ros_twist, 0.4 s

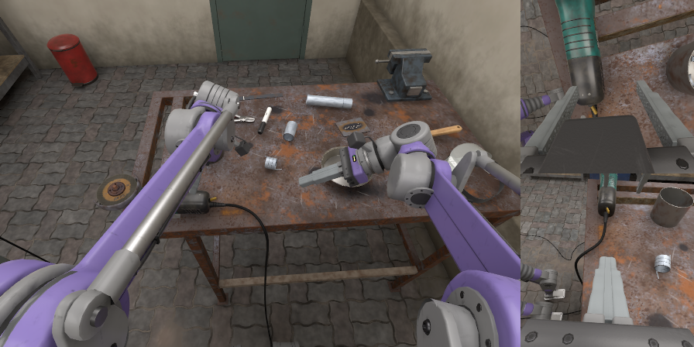R 396 -136 131, 9 81 -58, 99 -11 0, 0. L 456 127 98, 0 32 -95, 99 -16 -5, 80. Camera 33 -5 665, 59 -4 -80, -7 -100 0

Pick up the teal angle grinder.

right_twist: {linear: {x: 0.000, y: 0.000, z: 0.000}, angular: {x: 0.00, y: 0.00, z: 0.00}}
right_gripper: {position: 0.001}
left_twist: {linear: {x: -0.076, y: 0.150, z: -0.030}, angular: {x: 0.18, y: -0.16, z: 0.09}}
left_gripper: {position: 0.080}
